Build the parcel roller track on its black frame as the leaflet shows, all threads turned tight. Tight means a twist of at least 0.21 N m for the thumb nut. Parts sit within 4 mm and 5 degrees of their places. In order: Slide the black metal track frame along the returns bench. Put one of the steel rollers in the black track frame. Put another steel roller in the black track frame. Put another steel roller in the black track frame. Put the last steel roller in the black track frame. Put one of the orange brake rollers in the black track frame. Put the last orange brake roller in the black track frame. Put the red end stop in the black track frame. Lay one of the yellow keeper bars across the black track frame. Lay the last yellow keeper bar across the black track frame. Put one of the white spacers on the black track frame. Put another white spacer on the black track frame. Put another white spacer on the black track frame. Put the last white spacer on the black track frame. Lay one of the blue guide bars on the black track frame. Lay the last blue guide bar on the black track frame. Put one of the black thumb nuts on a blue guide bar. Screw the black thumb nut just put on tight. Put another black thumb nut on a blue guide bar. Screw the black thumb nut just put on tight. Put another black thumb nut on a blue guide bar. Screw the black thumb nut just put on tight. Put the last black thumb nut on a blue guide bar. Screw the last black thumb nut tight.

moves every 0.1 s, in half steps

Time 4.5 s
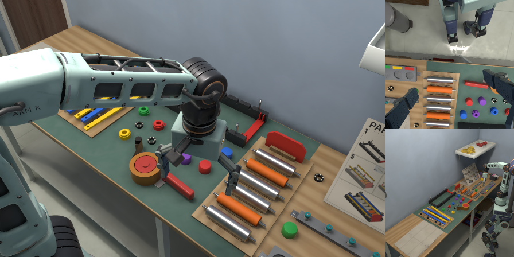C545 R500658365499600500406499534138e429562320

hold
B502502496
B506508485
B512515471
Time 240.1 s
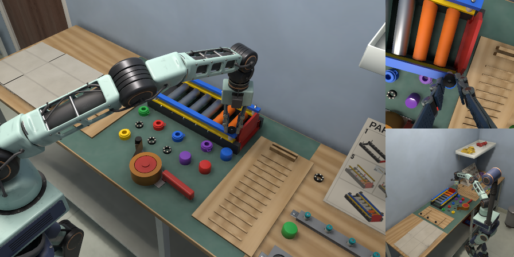C545 R536706458499600501597501476027e464621410

R500496502500608500513
R500496502500568500500
R500498500500524500500
R500502498
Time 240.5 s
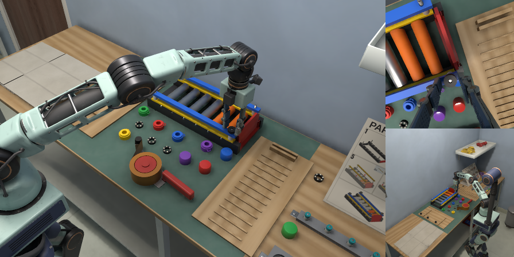C545 R536705459499600501572501431040e463620412

hold
hold
R500498498500450500500
R500496498500402500500
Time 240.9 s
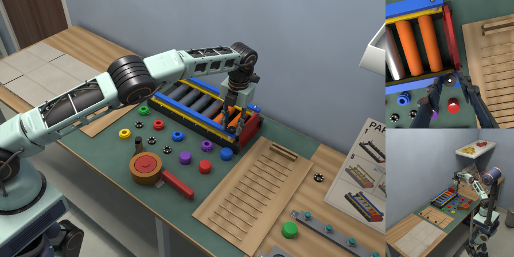C545 R536705458499600501587501450040e463620411

R500498500500386500500
R500500500500382500500e512510488
R500500500500382500500
R500500498500384500500
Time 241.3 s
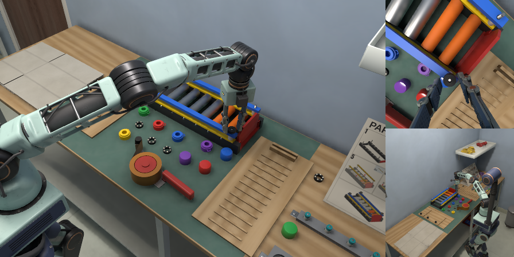C545 R536704458499600501594500535040e465621409

R498502500500382500500
R500502500500384500500
R500500498500384500500e510512490
R500500500500384500500
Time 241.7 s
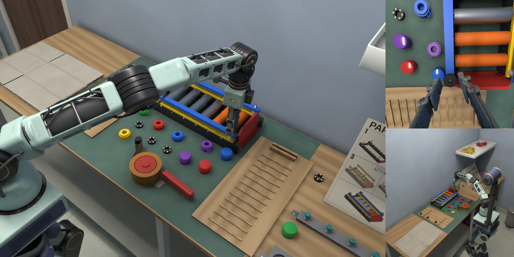C545 R536704458499600501532499595040e466623406

R500500500500384500500
R500500500498384500500
R500500500498382500500e506514494
R500502502500384500500
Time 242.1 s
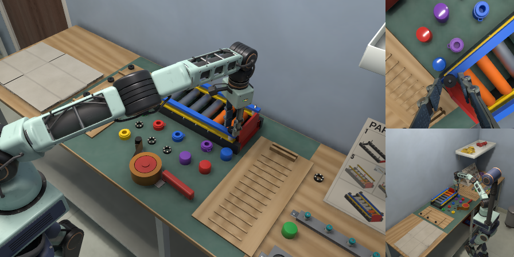C545 R536704458499600501448499585040e467625405

R502500498500384502500
R500500500500384500500
R500502502500382500500
R500500500500384500500
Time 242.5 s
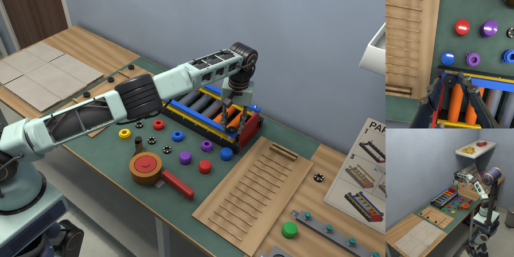C545 R536705458499600501401499515040e468627404

R500500500500384500500e508512492
R500500500500382500500
R500500500500384500500
R500500500500384500500
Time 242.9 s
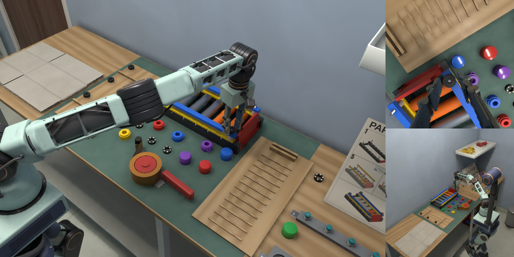C545 R536704459499600501426500433040e469629403

R500500500500382500500
R500502500500384500500e506512496
R500502500500386500500
R500504500500390500460
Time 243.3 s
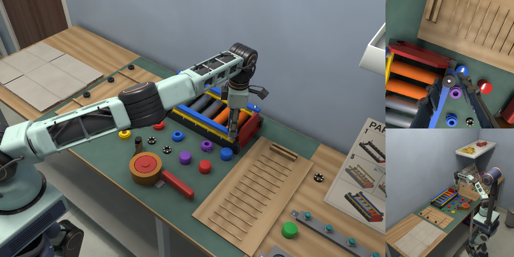C545 R536705458499600501503501400040e469631402

R500502500500434500500
R500502500500478500500
R500500500
R500500498500500500500
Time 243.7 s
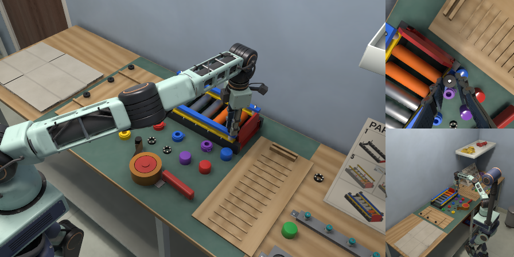C545 R536705459499600501523501403027e469631401

hold
R500500500500508500500
R500500500500550500500
R500500500500592500500e500498504
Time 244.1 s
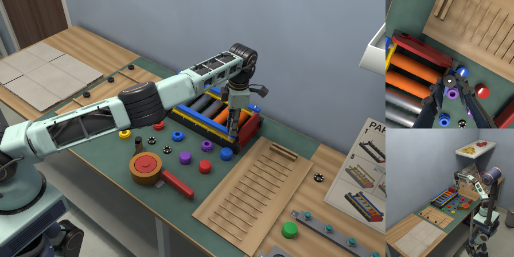C545 R536705459499600501497501400027e469631402

R500500498500612500500
R500500498500616500500
R500500498500618500500
R500500498500618500500e500496504
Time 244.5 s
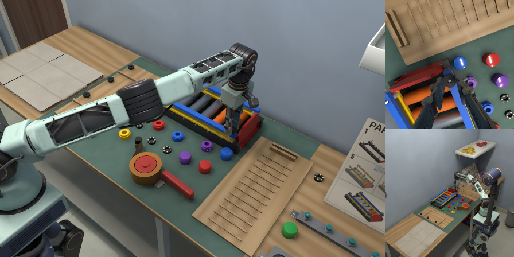C545 R536705459499600501423500437027e469629403

R500500498500618500500
R500500496500618500500
R500500496500616500500
R500500496500618500500e500494506
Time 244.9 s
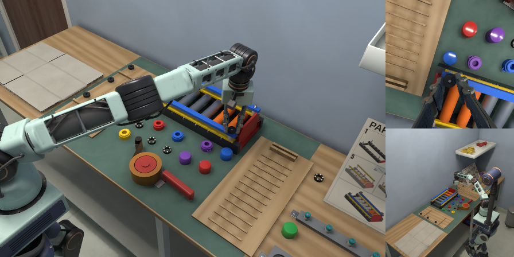C545 R536705459499600501402499519027e468627403

R500500496498618500500
R500498496498618500500
R498498496500616500500
R498498496500618500500e498492504
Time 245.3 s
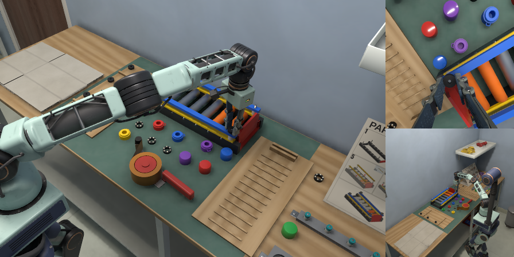C545 R536705459499600501452498588027e467625405

R498498498500616502500
R498498498500618502500
R498498498500618502500
R498498498500616500500
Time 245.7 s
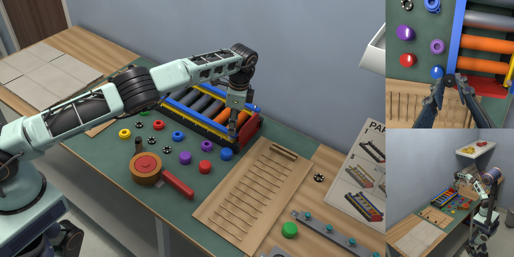C545 R536706458499600501538499593027e466624407

R498498498500618500500e498492506
R498498500500616500500
R498498500500616500500
R498498500500616500500
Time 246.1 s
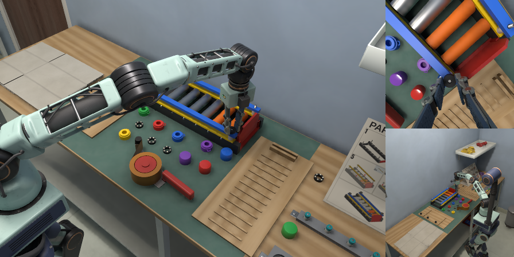C545 R536706458499600501595501530027e465622408

R498498500500616500500e498496508
R498498500500618500500
R498498500500616500500
R500498500500608500513
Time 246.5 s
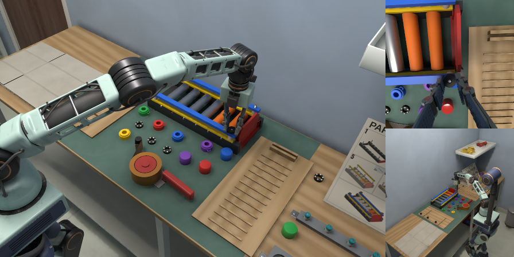C545 R536706458499600501585502447027e464621410

R500498500500568500500
R500496500500524500500
hold
hold
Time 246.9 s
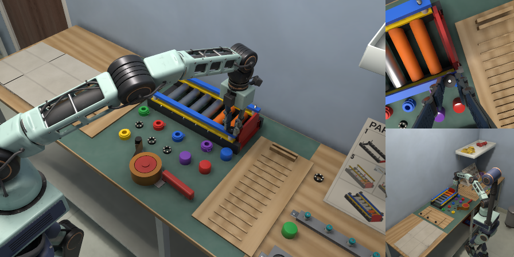C545 R536706458499600501572502431028e463620411

hold
hold
hold
R500502500
hold
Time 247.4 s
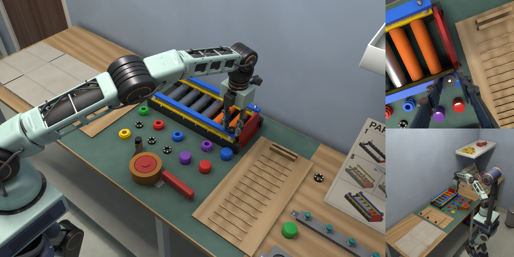C545 R536705458499600501572502431040e463620411

hold
R500498500500452500500
R500496500500402500500
R500496500500386500500e508508486
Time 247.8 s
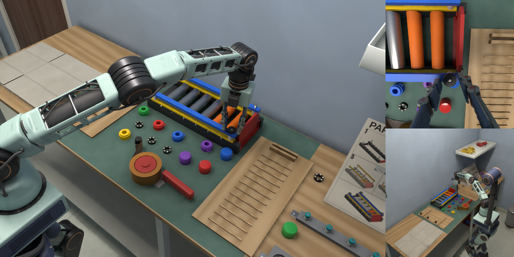C545 R536705458499600501596501471040e463621411

R500498500500384500500
R500500500500384500500
R500500500500384500500
R498500500500384500500
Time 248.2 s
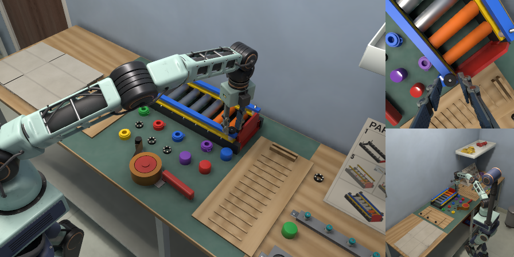C545 R536705458499600501584500555040e465622408

R500500500500384500500e508508488
R500500498500384500500
R500502498500386502500
R500502500500384500500
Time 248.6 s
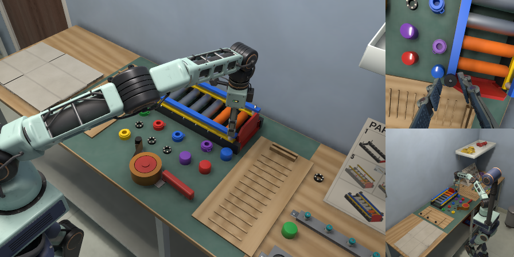C545 R536705458498600501511499599040e466624406

R502502500500384500500e506512492
R500500500500384500500
R500500500500384500500
R500500500500382500500
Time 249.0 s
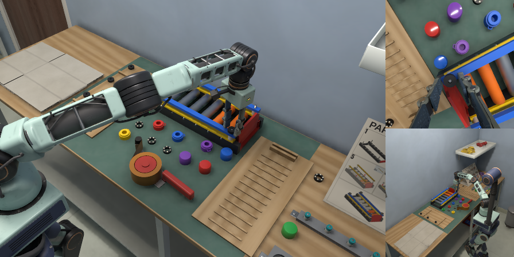C545 R536705458499600501431498572040e467625405

R500500500500382500500e508514494
R500500500500382500500
R500500500500384500500
R500502502500382500500
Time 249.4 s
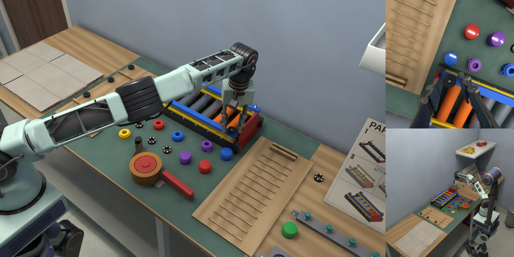C545 R536705458498600501400499492040e468628403

R500504502500384500500
R500504500500384500500e506514494
R500504500500392500460
R500504498500432500500
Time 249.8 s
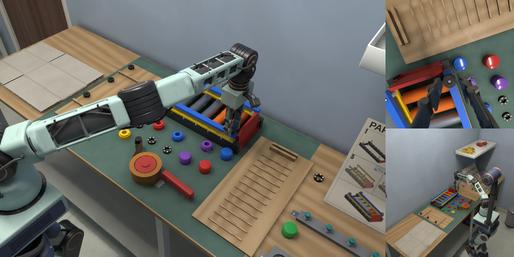C545 R536705459498600501437500422035e469630403

R500502500500476500500
hold
hold
hold
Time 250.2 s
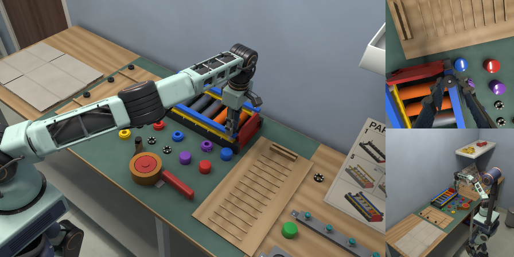C545 R536706459499600501441500419027e469630402

R500498498500508500500
R500498498500548500500
R500498498500592500500
R500498498498612500500
